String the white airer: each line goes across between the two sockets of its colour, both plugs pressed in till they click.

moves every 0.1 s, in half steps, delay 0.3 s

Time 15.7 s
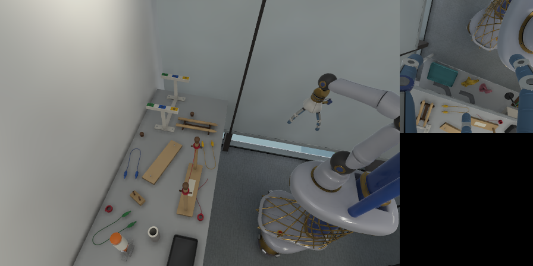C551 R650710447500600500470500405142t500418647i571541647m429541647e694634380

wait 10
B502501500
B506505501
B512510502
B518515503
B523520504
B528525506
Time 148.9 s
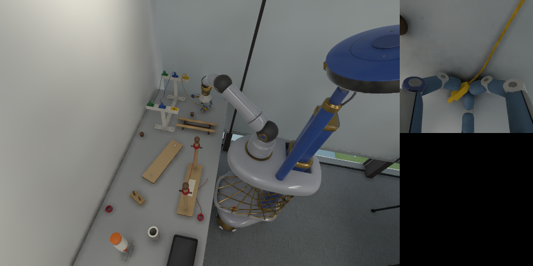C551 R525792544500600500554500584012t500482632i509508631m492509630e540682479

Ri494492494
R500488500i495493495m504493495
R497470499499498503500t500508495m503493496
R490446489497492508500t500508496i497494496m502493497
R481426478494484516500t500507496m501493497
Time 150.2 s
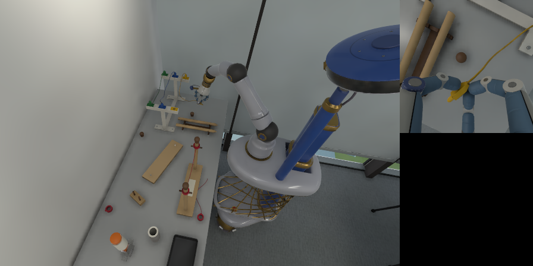C551 R511764531469594488520519596011t500482633i508508630m493508630e556660475

R442426440503464543500
R442428441503464543500
R445434442504464545500
R448444443505466547500i499494498m500493498e506496499
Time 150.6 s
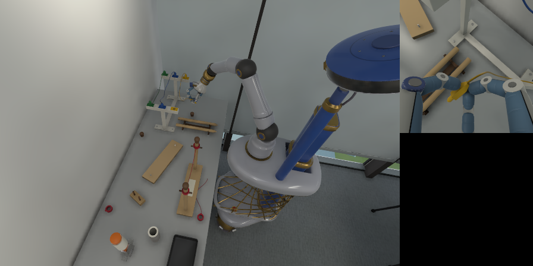C551 R498748517447581476485520597011t500482633i508508630m492508630e564653473

R447454441506468548500
R450464442506470548500
R451478446504476545500
R452494448502480541500t500509496i495495496m504495497
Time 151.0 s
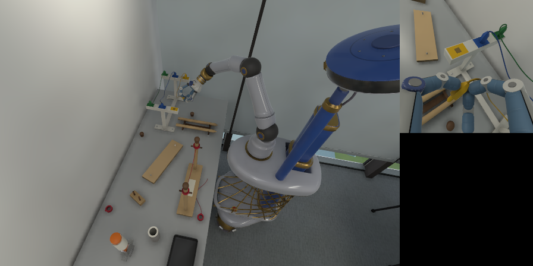C551 R485733504431562462456506590011t500482633i508508631m492508630e568650471

R457504457501486529500
R468510471501494515500
R481508485
hold
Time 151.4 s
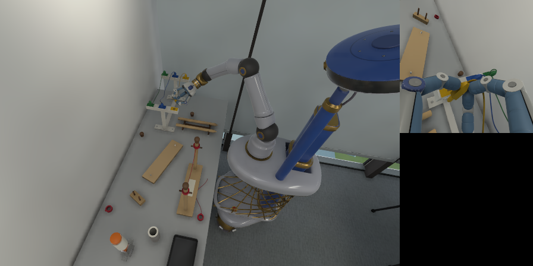C551 R474727491423539450441484579011t500482633i508508631m492508631e566653475

R500500500
hold
hold
hold
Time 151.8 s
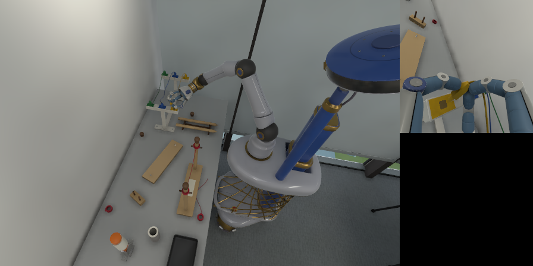C551 R469728487422534448440480577011t500482633i508508631m492509631e564655476

hold
hold
hold
hold
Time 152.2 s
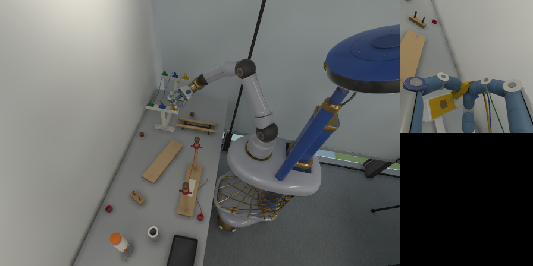C551 R469729487422534448440480577011t500482633i508508631m492509631e564655476

hold
hold
hold
hold
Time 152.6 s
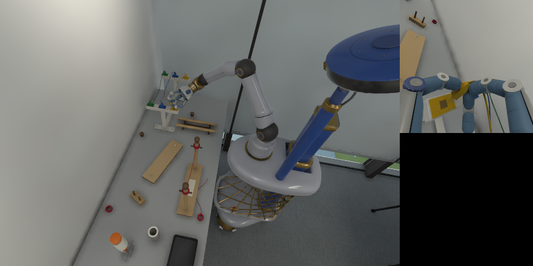C551 R469729487422534448440480577011t500482633i508508631m492509631e564655476

hold
hold
hold
hold
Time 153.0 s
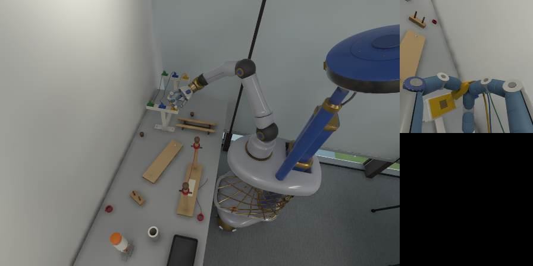C551 R469729487422534448440480577011t500482633i508508631m492509631e564655476

hold
hold
hold
hold
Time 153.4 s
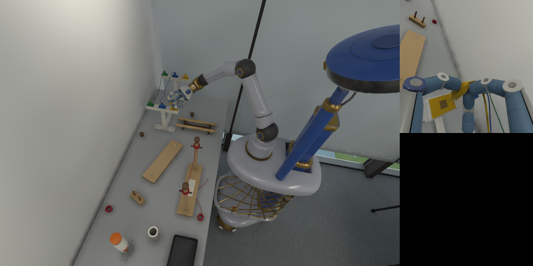C551 R469729487422534448440480577011t500482633i508508631m492509631e564655476

hold
hold
hold
hold
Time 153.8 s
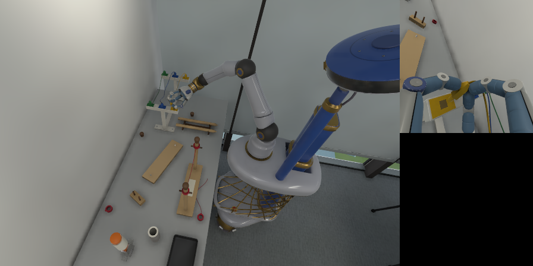C551 R469729487422534448440480577011t500482633i508508631m492509631e564655476

hold
hold
hold
hold
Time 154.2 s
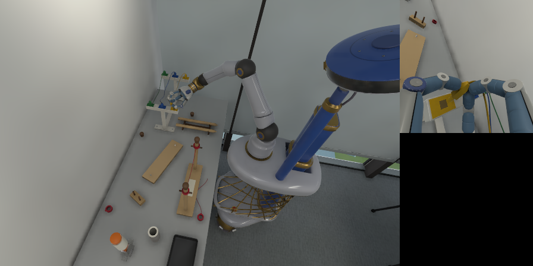C551 R469729487422534448440480577011t500482633i508508631m492509631e564655476

hold
hold
hold
hold
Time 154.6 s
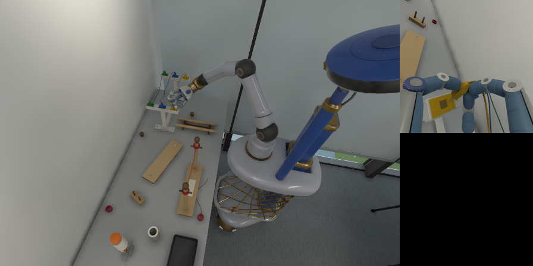C551 R469729487422534448440480577011t500482633i508508631m492509631e564655476

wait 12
R504508500
R507514501
R505514502
R503512501499500498500
